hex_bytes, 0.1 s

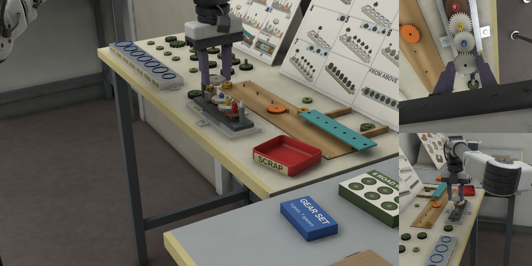R 11 422 1154, 0 100 -1, -90 0 -44, 39. Camera 508, -2 43 90, 100 6 0

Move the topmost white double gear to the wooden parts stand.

78672C7E7800800800B27
